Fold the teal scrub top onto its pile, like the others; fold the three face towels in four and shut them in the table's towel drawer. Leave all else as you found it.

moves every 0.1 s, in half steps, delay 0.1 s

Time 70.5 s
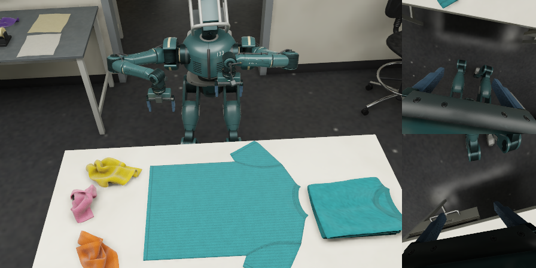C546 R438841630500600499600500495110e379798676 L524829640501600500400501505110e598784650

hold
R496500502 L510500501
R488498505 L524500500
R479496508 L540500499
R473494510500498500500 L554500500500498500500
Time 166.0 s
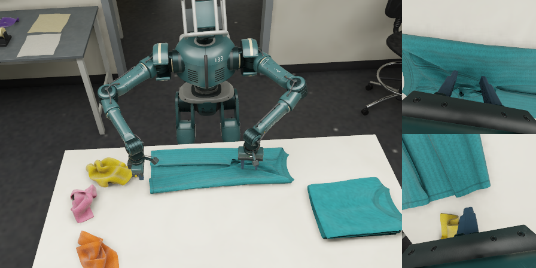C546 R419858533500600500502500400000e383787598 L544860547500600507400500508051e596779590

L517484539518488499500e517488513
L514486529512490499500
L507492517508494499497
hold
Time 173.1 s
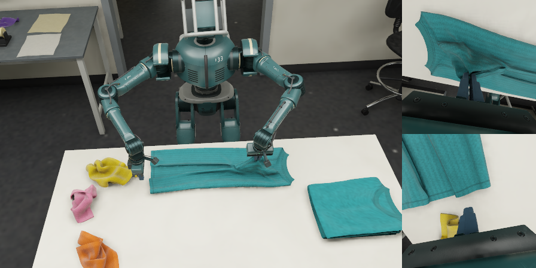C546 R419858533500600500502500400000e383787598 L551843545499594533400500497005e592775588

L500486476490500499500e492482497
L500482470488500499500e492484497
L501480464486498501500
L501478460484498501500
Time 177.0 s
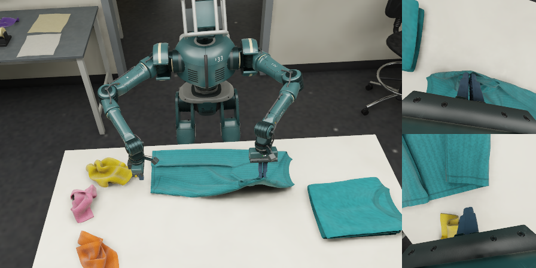C546 R419858533500600500502500400000e383787598 L552829508501596470400500497005e589768587

L498512528490500501500e529488520
L498514532490500499500e529492520
L497514534490500499500
L497516534490500499500
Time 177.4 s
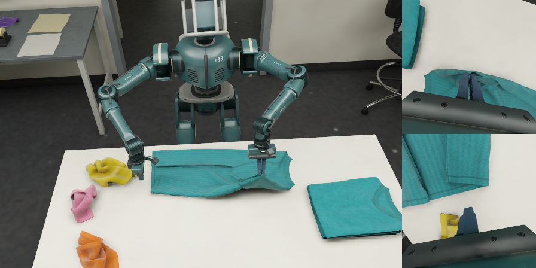C546 R419858533500600500502500400000e383787598 L551831514501593464400500497005e595766591

L497514534490500501500
L499514536490500501500
L499514536490500499500
L497516534490500499500
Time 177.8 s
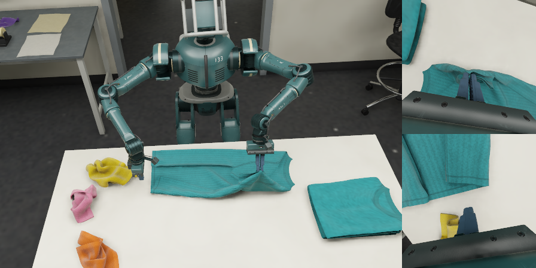C546 R419858533500600500502500400000e383787598 L551835521501590457400499497005e601767596

L498522530490500499500
L500528530492500499500
L498528528492500501500
L498528528492500501500e511510509
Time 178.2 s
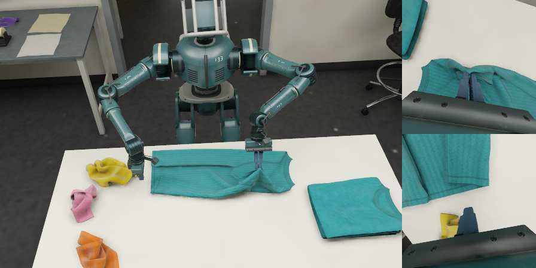C546 R419858533500600500502500400000e383787598 L551839528501587450400500498005e606768599

L498528528492500499500e511508509
L498528528492498499500e510512507
L498528528492498499500
L498528528492500499500
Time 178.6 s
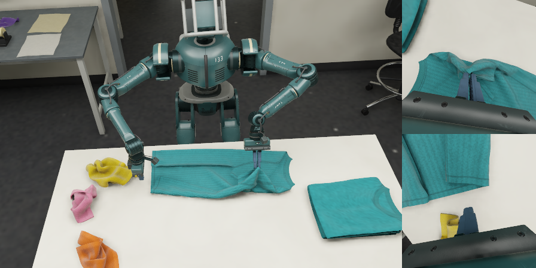C546 R419859533500600500502500400000e383787598 L550845534501584445400499497005e608771601

L500528528492500499500
L500528528492500499500
L498528526492500499500
L498528524494500500500
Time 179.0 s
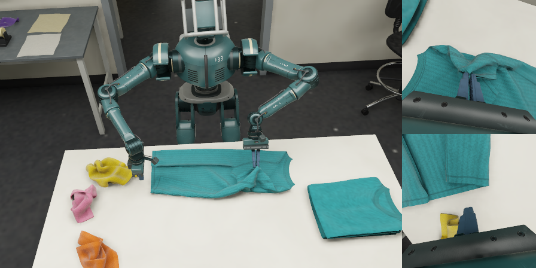C546 R419858533500600500502500400000e383787598 L550851540501580440400500498005e610775602

L500526520494500500500
L501524518
L499522516498500502500
L499518514498500502500
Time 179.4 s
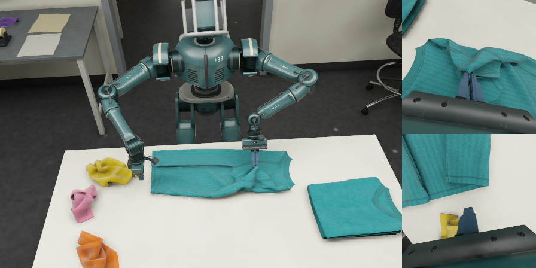C546 R419858533500600500502500400000e383787598 L550856544501578437400500498005e611780603

L499516512498500500500e498506498
L499512508
L500506504498500500500
hold
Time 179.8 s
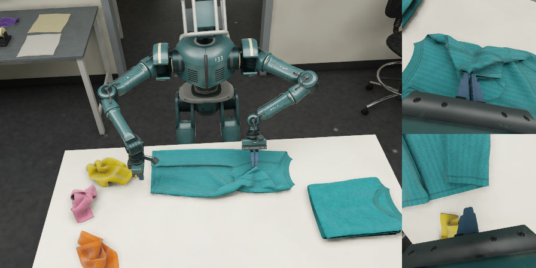C546 R419858533500600500502500400000e383787598 L549859546501577436400500498005e611781603

hold
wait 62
L500500502
L501500508504498500500
L503500516508498501500
